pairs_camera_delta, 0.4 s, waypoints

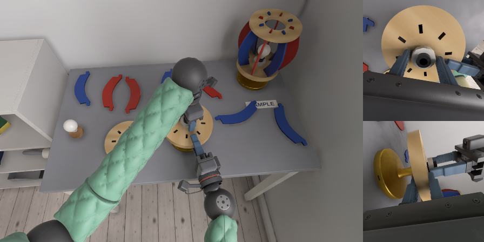R 40 62 670, -32 -82 48, 0 -51 -86, 22. L 20 -3 677, 0 50 86, 39 80 -47, 56. Base. Camera 697, 0 -51 -86

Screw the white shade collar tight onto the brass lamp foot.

R: position x=+0 y=+1 z=+2 rotation rx=-0.5 ry=+0.4 rz=-0.3 grip=-22 | L: position x=+1 y=-1 z=+0 rotation rx=+0.3 ry=+0.2 rz=+0.5 grip=-9 | base forward=+0 left=+0 turn_left=+0.0
